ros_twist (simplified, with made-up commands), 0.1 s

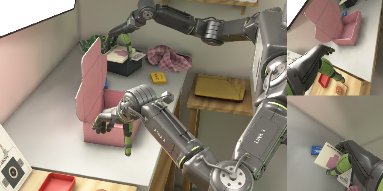R 587 -355 128, 3 -1 -100, 97 -22 3, 84, tips 15 -3 124, 21 95 125, 4 96 125, -12 96 121, -27 89 109. L 467 224 124, 9 -2 -100, -66 74 -7, 96, tips 15 12 123, 21 -106 124, 4 -106 125, -13 -107 122, -28 -104 102. Base. Camera 250 1264 856, 12 -87 -48, -99 -16 3

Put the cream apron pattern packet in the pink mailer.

right_twist: {linear: {x: 0.003, y: 0.004, z: 0.000}, angular: {x: 0.00, y: 0.00, z: 0.00}}
right_gripper: {position: 0.069}
right_thumb: {thumb_x: 0.000, thumb_y: 0.000, thumb_z: 0.000}
right_index: {index_x: 0.000, index_y: 0.000, index_z: 0.000}
right_middle: {middle_x: 0.000, middle_y: 0.000, middle_z: 0.000}
right_ring: {ring_x: 0.000, ring_y: 0.000, ring_z: 0.000}
right_little: {little_x: 0.000, little_y: 0.000, little_z: 0.000}
left_twist: {linear: {x: 0.003, y: 0.004, z: -0.002}, angular: {x: 0.00, y: 0.00, z: 0.00}}
left_gripper: {position: 0.096}
left_thumb: {thumb_x: 0.000, thumb_y: 0.000, thumb_z: 0.000}
left_index: {index_x: 0.000, index_y: 0.000, index_z: 0.000}
left_middle: {middle_x: 0.000, middle_y: 0.000, middle_z: 0.000}
left_ring: {ring_x: 0.000, ring_y: 0.000, ring_z: 0.000}
left_little: {little_x: 0.000, little_y: 0.000, little_z: 0.000}
cmd_vel: {linear: {x: -0.056, y: 0.037}, angular: {z: -0.16}}
